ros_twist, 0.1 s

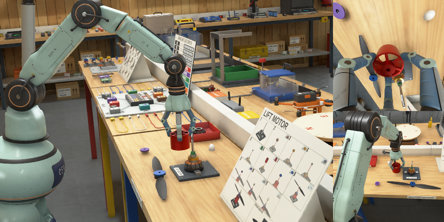R 530 -33 104, 0 -1 -100, 88 -47 0, 62, tips 0 -40 146, 34 20 146, -34 19 146. Base. Camera 602 -1868 662, -6 97 -25, 100 5 -6

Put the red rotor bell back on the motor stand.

twist: {linear: {x: 0.017, y: -0.046, z: 0.232}, angular: {x: 0.01, y: 0.03, z: 0.18}}
gripper: {position: 0.047}
thumb: {thumb_x: 0.000, thumb_y: 0.000, thumb_z: 0.000}
index: {index_x: 0.000, index_y: 0.000, index_z: 0.000}
middle: {middle_x: 0.000, middle_y: 0.000, middle_z: 0.000}
cmd_vel: {linear: {x: 0.000, y: 0.000}, angular: {z: 0.00}}
